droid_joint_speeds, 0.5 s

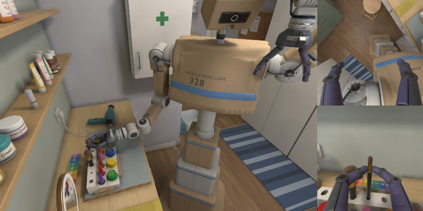R joints -11 -1 11 86 36 9 100, 382 -538 966, 69 -72 -5, -72 -69 0, 6, tips 0 -12 145, 0 10 146. L joints -2 147 71 125 -74 77 -90, 169 228 1387, 0 0 -100, 0 -100 0, 126, tips 0 75 146, 0 -74 147. Torso joints 651. Base. Camera 844 52 1620, -78 -32 -54, -38 93 -1

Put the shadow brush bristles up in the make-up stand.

[0.15, -0.02, 0.08, -0.49, -0.02, 0.32, 0.15, 1.00, 0.000, 0.000, 0.000, 0.000, 0.002, 0.001, 0.00, 0.00, 0.00, 0.00, 0.00, 0.00, 0.00, 0.00, 0.000, 0.000, 0.000, 0.000, 0.000, 0.000, 0.000, 0.000, 0.000, 0.000]
